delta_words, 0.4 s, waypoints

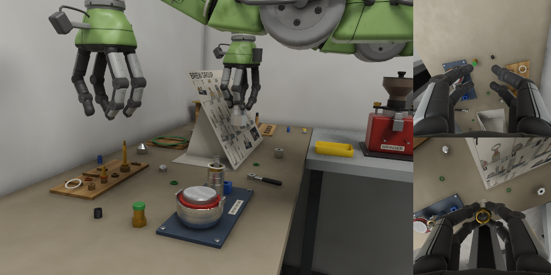R 86 95 809, 0 100 1, 67 -1 74, 9, tips 18 -11 147, 18 14 148, -18 14 148, -18 -11 146. L -156 76 521, 0 100 0, -84 0 54, 32, tips 18 24 146, 18 -24 147, -18 -24 146, -18 24 147. Base. Camera 287, 1 22 97, 100 -3 0

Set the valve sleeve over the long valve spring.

R left 28 up 14 near 64 ccw 27 close 9t499505499i500492497m500491497r500508497 L right 0t500501500i500500501m500500500r500500500 B500500500
